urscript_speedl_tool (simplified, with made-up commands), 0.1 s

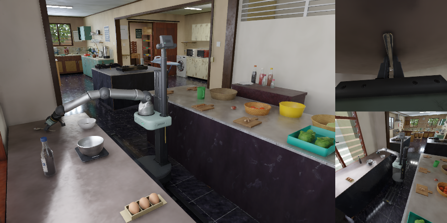R -994 697 1639, -68 73 7, -11 0 -99, 8. Base. Camera 712, 0 32 95, 100 0 0

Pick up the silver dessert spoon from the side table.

speedl(in_tool([-0.021, -0.004, -0.028, 0.00, 0.00, 0.00]), a=5)
rq_move(235)
set_base([0.000, 0.000, 0.00])
